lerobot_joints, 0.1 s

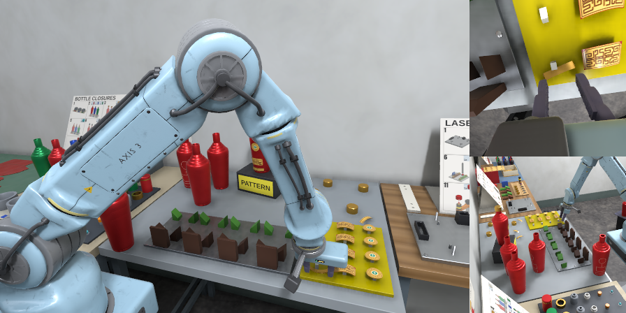R joints 75 47 19 114 11 14 -78, 347 -412 26, 33 -1 -95, -4 -100 0, 40. Torso joints 495. Base. Camera -195 -453 500, 88 33 -34, 32 -94 -8
{"j1.pos": 75.3, "j2.pos": 47.1, "j3.pos": 18.8, "j4.pos": 113.6, "j5.pos": 10.7, "j6.pos": 13.7, "j7.pos": -78.4, "grip.pos": 55, "t1.pos": 495.4, "forward.pos": 0.0, "left.pos": 0.0, "turn_left.pos": 0.0}

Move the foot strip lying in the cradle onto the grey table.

{"j1.pos": 74.8, "j2.pos": 45.1, "j3.pos": 18.1, "j4.pos": 114.1, "j5.pos": 10.5, "j6.pos": 15.6, "j7.pos": -77.9, "grip.pos": 55, "t1.pos": 495.5, "forward.pos": 0.0, "left.pos": -0.2, "turn_left.pos": 0.0}
